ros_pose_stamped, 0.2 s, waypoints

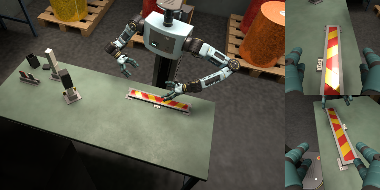R 327 -106 169, -2 82 -57, 100 2 0, 89, tips 19 -53 131, 19 53 131, -19 53 131, -19 -53 131. L 343 181 140, 20 -80 -57, -97 -24 0, 112, tips 19 66 131, 19 -66 131, -19 -66 131, -19 66 131. Base. Camera 1228 444 1297, -53 -27 -80, -51 86 5
right_pose: {position: {x: 0.3273, y: -0.1059, z: 0.1692}, orientation: {x: -0.621, y: -0.633, z: -0.324, w: 0.330}}
right_gripper: {position: 0.0891}
right_thumb: {thumb_x: 0.0186, thumb_y: -0.0526, thumb_z: 0.1308}
right_index: {index_x: 0.0186, index_y: 0.0527, index_z: 0.1308}
right_middle: {middle_x: -0.0186, middle_y: 0.0527, middle_z: 0.1310}
right_ring: {ring_x: -0.0186, ring_y: -0.0529, ring_z: 0.1308}
left_pose: {position: {x: 0.3430, y: 0.1812, z: 0.1400}, orientation: {x: 0.700, y: -0.544, z: 0.363, w: 0.286}}
left_gripper: {position: 0.1117}
left_thumb: {thumb_x: 0.0186, thumb_y: 0.0658, thumb_z: 0.1308}
left_index: {index_x: 0.0186, index_y: -0.0661, index_z: 0.1308}
left_middle: {middle_x: -0.0186, middle_y: -0.0663, middle_z: 0.1308}
left_ring: {ring_x: -0.0186, ring_y: 0.0664, ring_z: 0.1311}
base: {forward: 0.0000, left: 0.0000, turn_left: 0.000}

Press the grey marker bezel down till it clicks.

finished: true
